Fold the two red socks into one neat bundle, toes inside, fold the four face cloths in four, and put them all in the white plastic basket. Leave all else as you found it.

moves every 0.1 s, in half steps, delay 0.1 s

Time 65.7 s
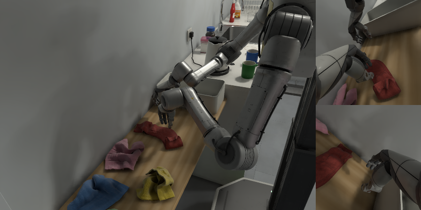C533 R496681536501600500405501532059t512513634i525588636m506589635r489589632e593630579 L502678486500600500528500404020t516468634i525431635m506431635r489431631e554638388

L498490471500498500500
L497490469500496500500
L496490466500496500500
L495490463500496500500t500502500i500498500m500498500r500498500
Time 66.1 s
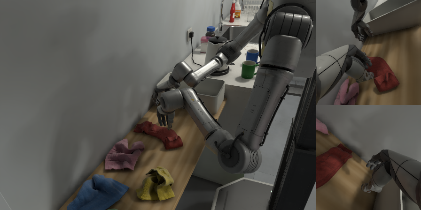C533 R496681536501600500405501532059t512513634i525588636m506589635r489589632e593630579 L500676480500600500531500405020t516468634i525431635m506431635r489431631e555636383

L494492460500496500500
L494494460500496500500m500498500r500498500
L493494459500496500500t499503500i500497500m500496500r500497500
L494494458500496500500r500497500
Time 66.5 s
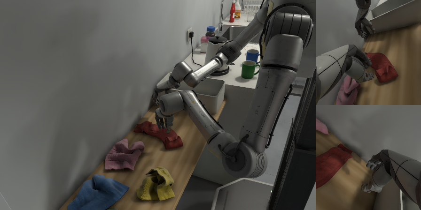C533 R496681536501600500405501532059t512513634i525588636m506589635r489589632e593630579 L499675472500600500533500406024t515469634i525429635m506429635r489429631e557633376

L494494453498496499500
L492496452500494500500
L492496452500494500500t500501500
L494496458
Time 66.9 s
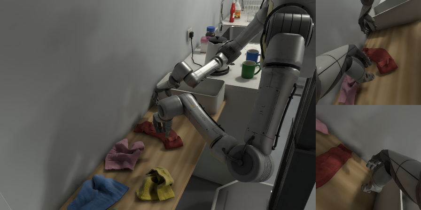C533 R496681536501600500405501532059t512513634i525588636m506589635r489589632e593630579 L497675463500600500536500407029t515472634i525427635m506426635r489426631e558630371

L495498468500498500500
L497498476
L500498488500498500500
hold
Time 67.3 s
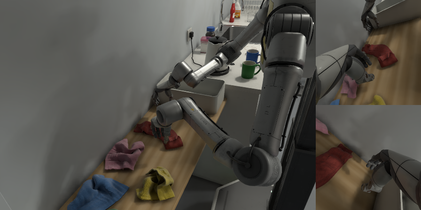C533 R496681536501600500405501532059t512513634i525588636m506589635r489589632e593630579 L495674455500600501538501408030t515472634i525427635m506426635r489426631e560627365

hold
hold
L507498508499502502500e500508512
L514498517499504502500t500502500i500498500m500498500r500498500
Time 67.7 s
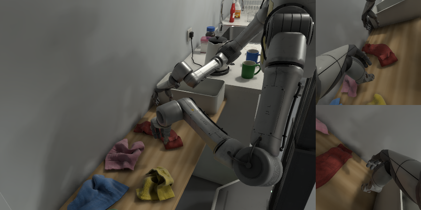C533 R496681536501600500405501532059t512513634i525588636m506589635r489589632e593629579 L495674455500600500538500408030t515472634i525427635m506426635r489426631e560628366

L520500527500506500500t500503500i500497500r500497500
L523504533500506500500
L524506536502508501500t500501500r500499500
L524510539504508502500t500501500i500498500m500498500r500499500
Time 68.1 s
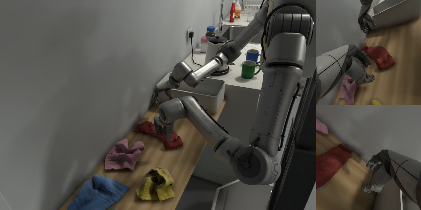C533 R496681536501600500405501532059t512513634i525588636m506589635r489589632e593629579 L499675462500600501534501406035t514475634i525424635m506424635r489423631e561630369

L523512538504508502500t499505500i500495500m500495500r500495500
L520516534504506502500
L518516530504506502500
L517520528506504501500
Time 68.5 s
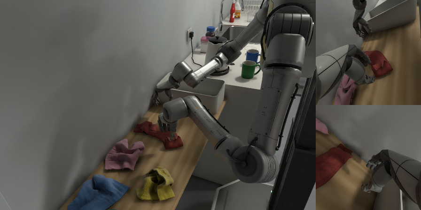C533 R496681536501600500405501532059t512513634i525588636m506589635r489589632e593629579 L503678468499600503530503405043t514479634i525419635m506419635r489419631e561632372

L514520524506504501500
L511522517505502503500
L508524514505502503500
L507526513506500501500
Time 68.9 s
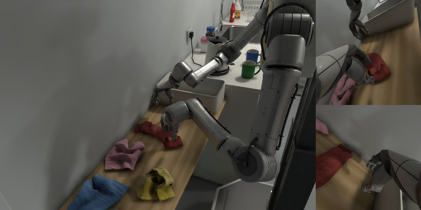C533 R496681536501600500405501532059t512513634i525588636m506589635r489589632e593629579 L505683473497600507527507404044t514480634i525419635m506419635r489418631e563635375

L503530511508500502500
L500536509508500502500
L499536506505500503500
L500530504504500502500
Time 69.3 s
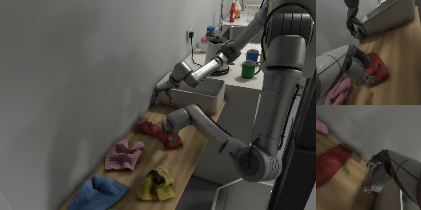C533 R496681536501600500405501532059t512513634i525588636m506589635r489589632e593629579 L505691475496599512527513404045t514480634i525419635m506419635r489418631e566637377

L503522504
L503516504
hold
hold
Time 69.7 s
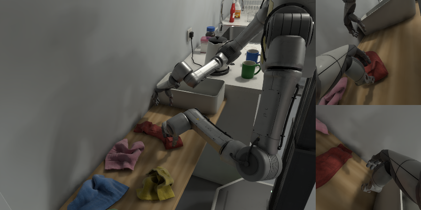C533 R496681536501600500405501532059t512513634i525588636m506589635r489589632e593629579 L505695476496599513527513405045t514480634i525419635m506419635r489418631e567638378

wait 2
L501500503
L499500506
L499498511
L499498515
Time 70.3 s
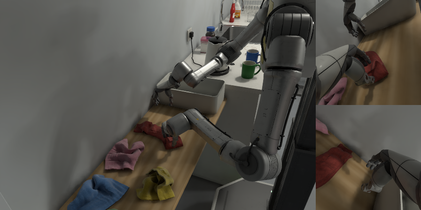C533 R496681536501600500405501532059t512513634i525588636m506589635r489589632e593629579 L504695477496599513527513405045t514480634i525419635m506419635r489418631e566638379

L497498519
L497498519
L497498519e495510522
L497498519
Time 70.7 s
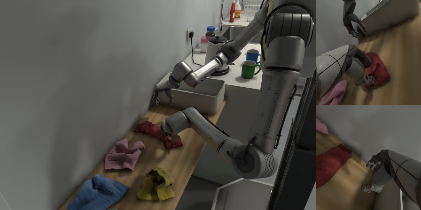C533 R496681536501600500405501532059t512513634i525588636m506589635r489589632e593629579 L504695480496599513527513405045t514480634i525419635m506419635r489418631e565639383

L496498520
L496498520
L497498519
L497498519
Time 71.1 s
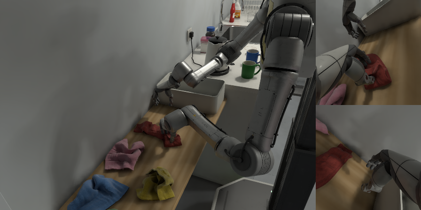C533 R496681536501600500405501532059t512513634i525588636m506589635r489589632e593630579 L502695484496599513527513405045t514480634i525419635m506419635r489418631e564641387

L497498519
L496498520
L496498520
L497498519
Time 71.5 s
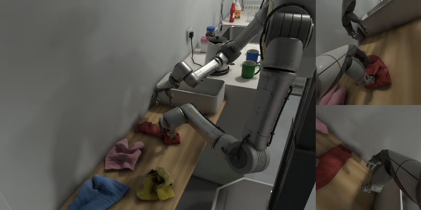C533 R496681536501600500405501532059t512513634i525588636m506589635r489589632e593630579 L501695488496599513527513405045t514480634i525419635m506419635r489418631e562642390

L498500520
L498500520
L497500519498500499500
L497500519496500500500
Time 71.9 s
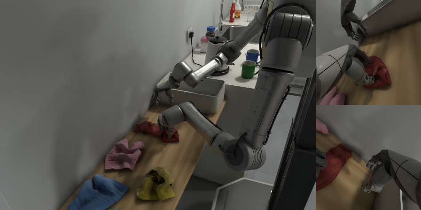C533 R496681536501600500405501532059t512513634i525588636m506589635r489589632e593630579 L500695493496599513527513405045t514480634i525419635m506419635r489418631e560643394

L497500519
L498500517498500499500
L498500512498500499500
L500500509
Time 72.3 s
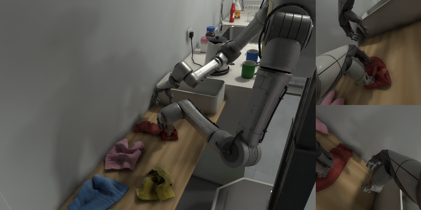C533 R496681536501600500405501532059t512513634i525588636m506589635r489589632e593630579 L499696496497599510527511404045t514480634i525419635m506419635r489418631e558643398

L500500504
hold
hold
hold
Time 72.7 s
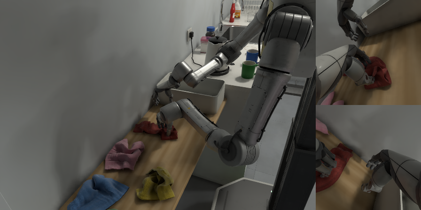C533 R496681536501600500405501532059t512513634i525588636m506589635r489589632e593630579 L499696497497599510527511404044t514479633i525419635m506419635r489418631e558643399

Lt500499499
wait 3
L503500499504500502500
L504502497508500502500t500500501
L504504497510500503500
L502504496508500502500
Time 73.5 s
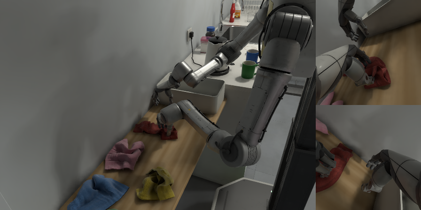C533 R496681536501600500405501532059t512513634i525588636m506589635r489589632e593630579 L499697497496599514527515405044t514479634i525419635m506419635r489418631e560643397

L502504496508500502500
L502506496510500503500
hold
hold
